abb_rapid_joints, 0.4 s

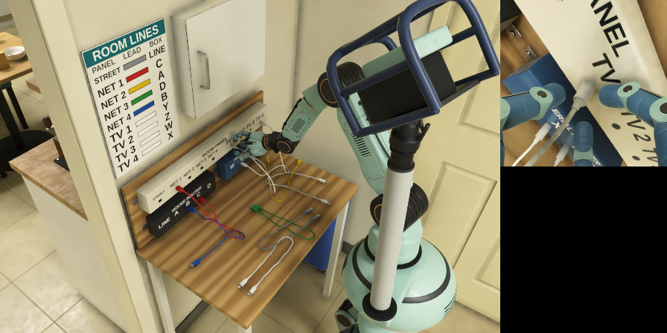R joints 12 30 118 -21 -35 72, 628 -91 215, 87 1 -50, 25 -86 43, 33, tips 0 -26 146, 20 12 146, -21 12 146. Torso joints 301. Base. Camera -186 913 1200, 46 -61 -64, -80 -60 -1
MoveAbsJ [12.4,29.5,118.1,-20.7,-35.2,72.0], vmax, fine, tool0;
g_MoveTo 32.9;
Set_thumb [0.0,-25.9,146.3];
Set_index [20.2,11.7,146.4];
Set_middle [-21.1,11.8,146.2];
Set_torso [300.9];
Set_base [0.0,0.0,0.0];

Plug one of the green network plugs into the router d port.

MoveAbsJ [11.8,19.0,127.2,-22.2,-27.6,74.8], vmax, fine, tool0;
g_MoveTo 33.8;
Set_thumb [0.0,-24.9,147.0];
Set_index [21.6,12.3,146.5];
Set_middle [-22.5,12.7,146.0];
Set_base [0.2,0.0,0.0];
